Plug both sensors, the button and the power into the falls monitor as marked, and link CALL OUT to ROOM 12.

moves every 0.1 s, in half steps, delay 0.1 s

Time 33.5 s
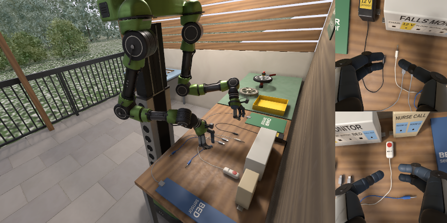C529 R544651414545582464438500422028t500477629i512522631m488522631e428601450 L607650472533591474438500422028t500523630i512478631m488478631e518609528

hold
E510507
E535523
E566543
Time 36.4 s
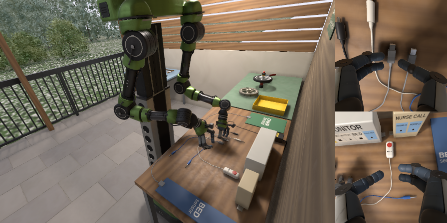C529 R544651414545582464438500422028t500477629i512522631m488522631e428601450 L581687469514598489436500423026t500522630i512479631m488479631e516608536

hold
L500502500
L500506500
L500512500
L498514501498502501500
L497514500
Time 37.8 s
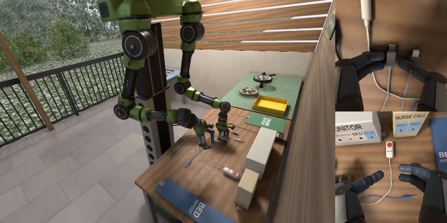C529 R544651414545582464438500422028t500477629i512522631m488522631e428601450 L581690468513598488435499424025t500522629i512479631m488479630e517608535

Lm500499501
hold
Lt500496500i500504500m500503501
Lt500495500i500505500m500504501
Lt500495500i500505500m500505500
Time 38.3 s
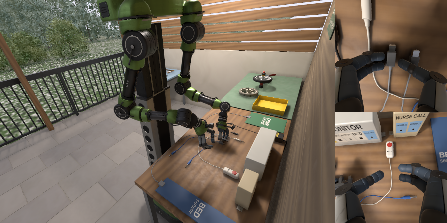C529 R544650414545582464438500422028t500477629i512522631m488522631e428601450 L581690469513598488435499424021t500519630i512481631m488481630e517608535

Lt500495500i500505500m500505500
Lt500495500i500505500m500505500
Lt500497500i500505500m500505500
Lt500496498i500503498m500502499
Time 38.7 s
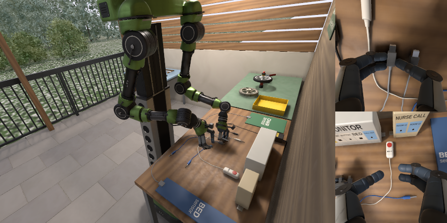C529 R544650414545582464438500422028t500477629i512522631m488522631e428601450 L581690468513598488435499424013t500516630i512485631m488485631e517608535

L498500501t500488491i500509494m500508495
Lt500481485i500514490m500514491
Lt500480484i500516490m500516490
Lt500482487
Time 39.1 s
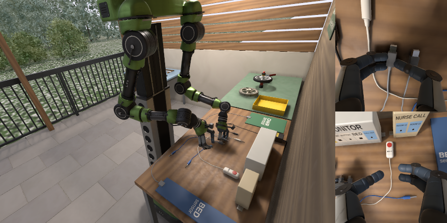C529 R544651414545582464438500422028t500477629i512522631m488522631e428601450 L580690469513598488435499424010t500512626i512486630m488486630e517608535

Lt500486492i500514492m500514492
Lt500489496i500512494m500512494
Lm500512493
Lt500489495
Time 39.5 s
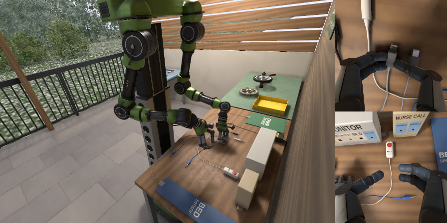C529 R544650414545582464438500422028t500477629i512522631m488522631e428601450 L580690469513598488435499424010t500513627i512486631m488485630e517608535

hold
L500496500
L504482499
L513464497
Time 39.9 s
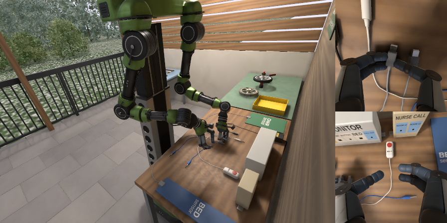C529 R544651414545582464438500422028t500477629i512522631m488522631e428601450 L581690468513598488435499424010t500513627i512486631m488485630e517608535

L537444496500498500500
L562432491502496499500
L590430487503494497500i500513492m500513492
L607436483505492496500
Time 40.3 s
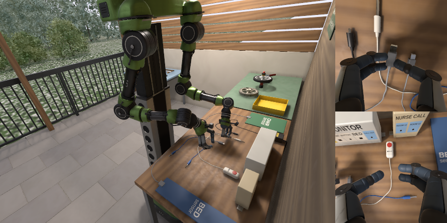C529 R544650414545582464438500422028t500477629i512522631m488522631e428601450 L589680467514598489436500423010t500513627i512486631m488485630e520609532

L620462483511492494500
L623488481517492489500
L616512476518494488500
L603524471518494488500t500488494i500514492m500514491
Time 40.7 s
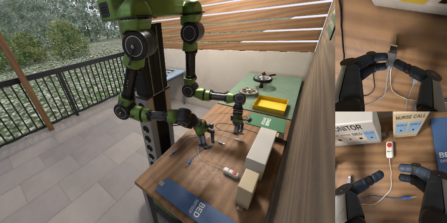C529 R544651414545582464438500422028t500477629i512522631m488522631e428601450 L609676464518598497440509420010t500513627i512486630m488485630e535611523

L579524470t500486492i500515491m500516490
L554518472506498495500t500484491i500517490m500517489
L529510482t500483490i500517489m500518488
hold
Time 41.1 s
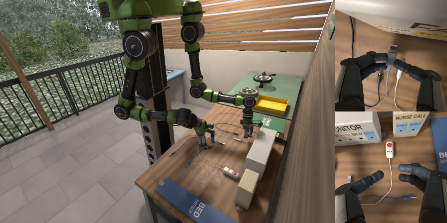C529 R544651414545582464438500422028t500477629i512522631m488522631e428601450 L620680460522598503442515420010t500512627i512486630m488485630e545610517

Lt500484490
hold
hold
hold
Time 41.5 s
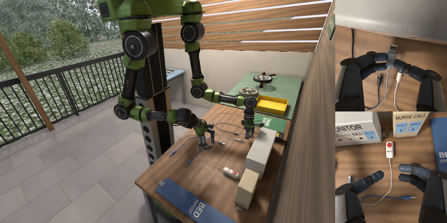C529 R544651414545582464438500422028t500477629i512522631m488522631e428601450 L620680460522598502442515420010t500512627i512486630m488485630e545610516

L505498493500494500500
L513498487500490500500
L519498482
L523498481
L522498482
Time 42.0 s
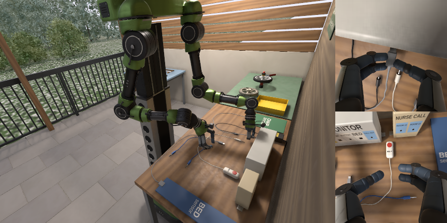C529 R544651414545582464438500422028t500477629i512522631m488522631e428601450 L623680457522598503445515418010t500512627i512486630m488485630e548610515

L522496482
L521496481t500485492m500519487
L522496482
L520496484
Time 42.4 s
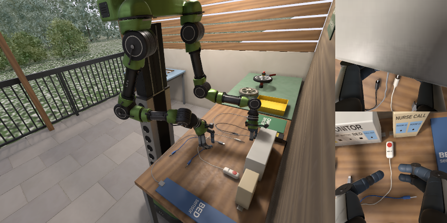C529 R544650414545582464438500422028t500477629i512522631m488522631e428601450 L625680456521598504445515418010t500512627i512486630m488485630e551609513

L519496485t500482486i500516490m500517490
hold
hold
hold
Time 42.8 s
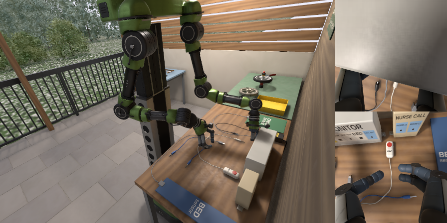C529 R544650414545582464438500422028t500477629i512522631m488522631e428601450 L626680455521598504445515418009t500512626i512486630m488485630e552609512

hold
L505496496
L497496503499500498500
L495496504
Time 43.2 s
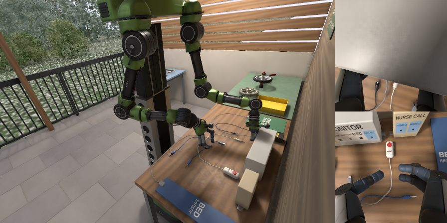C529 R544650414545582464438500422028t500477629i512522631m488522631e428601450 L626680455522598504445515418009t500512626i512485630m488485630e551609512

hold
hold
hold
hold
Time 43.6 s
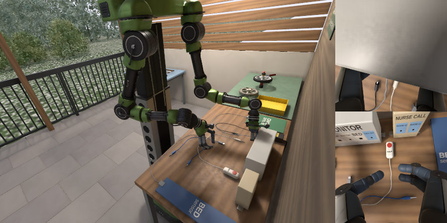C529 R545651414545582464438500422028t500477629i512522631m488522631e428601450 L626680455522597503445515418009t500512626i512485630m488485630e550609513

Rt500499500 L498498501t500491495i500509496m500509496
L500496500t500499500i500501500m500501500
Lt500501500i500499500m500499500
Lt500502500i500498500m500497500
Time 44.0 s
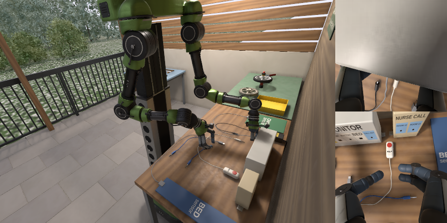C529 R544651414545582464438500422029t500476629i512522631m488522631e428601450 L626680455522597503445515418012t500513627i512484631m488484631e551609513

Lt500503499i500497499m500496499
R501500504 L498496501t500505500i500495499m500495499
R508508517503500503500 L493482508t500507501
R519520533505500506500 L489466519499500498500t500506502i500497500m500498500
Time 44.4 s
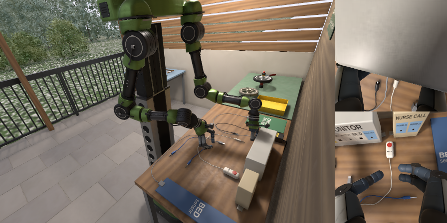C529 R545651414544582464438500422029t500476629i512522631m488522631e428601450 L626679455522598503445515418022t500518627i512480630m488480630e550609513

R535536559509502511500 L488452548493502495500i500499500
R548550582511502514500 L489446578487504490500
R557560600515502516500 L494450607480508485500t500500501
R564564608517502517500 L501458625475508482500t500500501
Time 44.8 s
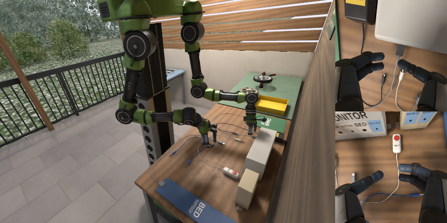C529 R551658426538587469437500422029t500476629i512522631m488522631e434605439 L624671465526596497444513418026t500522629i512479631m488479630e542611519

R565566609518502519500 L505464634474510480500
R566566611518502519500 L506466639472510479500
R566568611519502521500 L506466639472510479500
R564568608519502521500 L506468639474510480500
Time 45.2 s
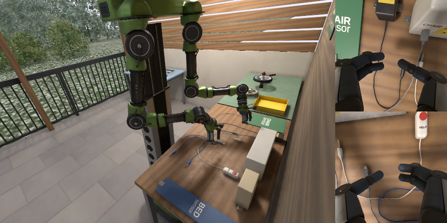C529 R562670444527593477436500423029t500476629i512522631m488522631e450609434 L626665487536591480441506420026t500522629i512479631m488479630e530611523

R558572597518502519500 L507470633475508482500
R549572584518500519500 L507472623476508483500
R533566561515500516500 L503478600480506485500
R521554539513500513500 L502482573486506488500
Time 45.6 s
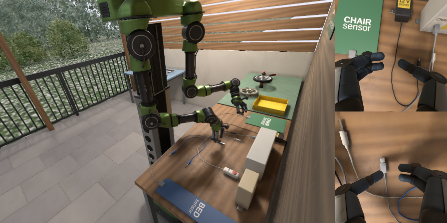C529 R571682458517598486435500424029t500476629i512522631m488522631e467611436 L627660507544583465437501422026t500522629i512479631m488479630e529611520

R509534521 L501490543
hold
R498504501
hold
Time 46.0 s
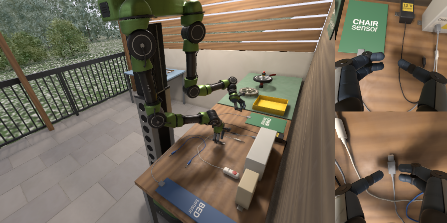C529 R572686461513598489435500424029t500476629i512522631m488522631e471611437 L627659512546580462436500423026t500522629i512479631m488479630e531611520

hold
L497498500
hold
R497498500
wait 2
R496508498
R496518498
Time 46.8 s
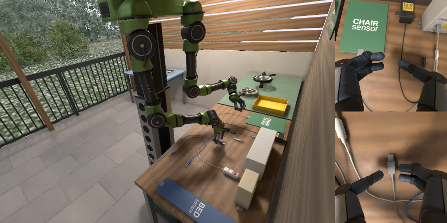C529 R572686461513598489435500424029t500476629i512522631m488522631e471611436 L627659512546581462436500423026t500522629i512479631m488479630e531611520

R496524498
R497522500 L497498500
R497514500
hold
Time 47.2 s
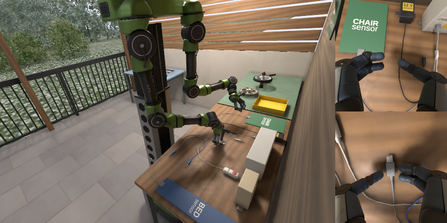C529 R572690461513598489435500424029t500476629i512522631m488522631e472611437 L627659512546581462436500423026t500522629i512479631m488479630e531611520

hold
hold
Rt500505500i500495500m500495500
hold
Rt500505500i500495500m500495500
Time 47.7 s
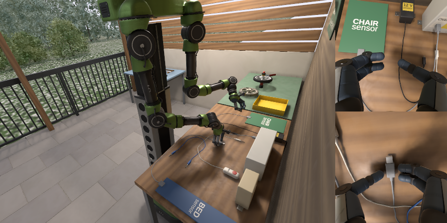C529 R572690461513598489435500424023t500479629i512519631m488519631e472611437 L627659512546581462436500423026t500522629i512479631m488479630e531611520

Rt500505500i500495500m500495500
Rt500505500i500495500m500495500
Rt500505500i500495500m500495500
Rt500501500i500499500m500495500
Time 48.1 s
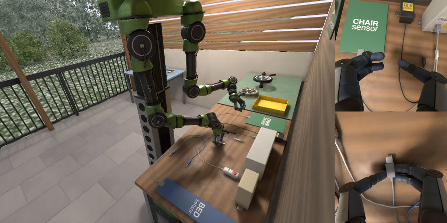C529 R572690461513598489435500424013t500484630i512515631m488515631e472611437 L627659512546581462436500423026t500522629i512479631m488479630e531611520

Rt500504497i500497498m500497498
Rt500513491i500490494m500491494
Rt500520485i500485491m500486491 L497498500
Rt500520485i500484490m500484490
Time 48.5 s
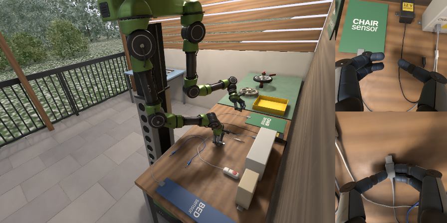C529 R572691461513598489435500424010t500487627i512514630m488514630e472611437 L627659512546581462436500423026t500522629i512479631m488479630e531611520

Rt500518487i500483490
Rt500516490m500483489
hold
Ri500482489
hold
R499488498
R499472493
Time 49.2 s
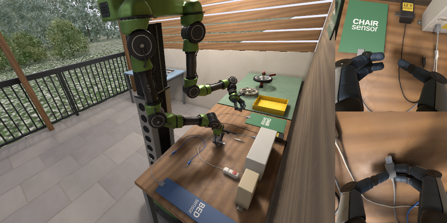C529 R572691461513598489435500424009t500488626i512514630m488514631e472611437 L627659512546581462436500423026t500522629i512479631m488479630e531611520

R504452476500502500500
R511436450t500516491m500482488
R518428424498504501500
R523428402497504503500
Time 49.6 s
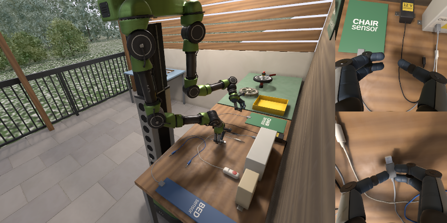C529 R573683456513598489435500424009t500488626i512514630m488514631e470611436 L627659512546581462436500423026t500522629i512479631m488479630e531611520

R528446388493504508500
R533472378489504512500
R537500380484504515500
R540520391483504517500t500515492
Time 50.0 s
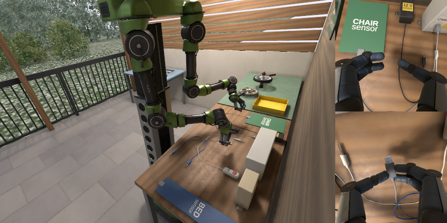C529 R578675438509598485433495426009t500488626i512514630m488514631e477610435 L627659512546581462436500423026t500522629i512479631m488479630e531611520

R539528412486504514500
R538524436
R528516462
R515506480
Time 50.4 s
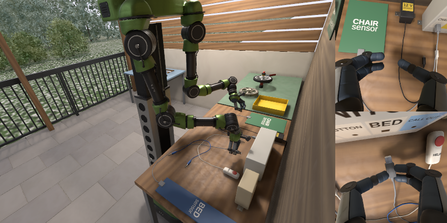C529 R585679424501598478432485428009t500488626i512514630m488514631e488608433 L627659512546581462436500423026t500522629i512479631m488479630e531611520

hold
hold
hold
Rt500515493i500482488m500482487
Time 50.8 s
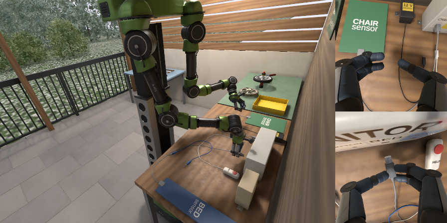C529 R586680422501597478432484428009t500487627i512514630m488514631e489608433 L627659512546581462436500423026t500522629i512479631m488479630e531611520

hold
R506500495500502500500
R519500485499508498500
R528500477499510498500
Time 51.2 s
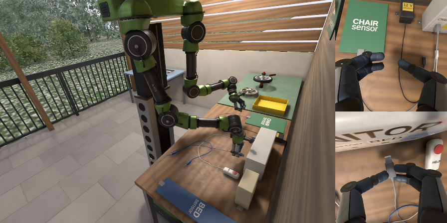C529 R587680422501597478432484428009t500487627i512514630m488514631e490608433 L627659512546581462436500423026t500522629i512479631m488479630e531611520

R530498476
R526498479500504500500
R525496480
R521498481
